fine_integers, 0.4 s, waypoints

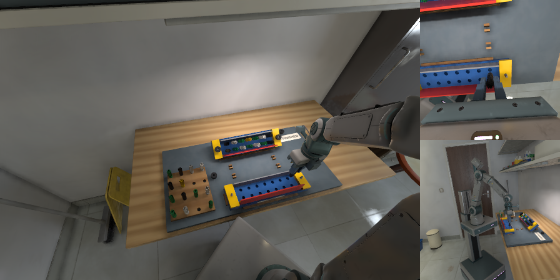R 432 137 121, 0 0 -100, 81 -59 0, 16. Base. Head 40 50. Camera -18 200 671, 49 41 -77, 64 -77 0
43206,13712,12135,28011,14157,-25,1638,0,0,0,6990,8767

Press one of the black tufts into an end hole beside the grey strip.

43373,14014,9869,28009,14164,-28,0,0,0,1,6989,8767
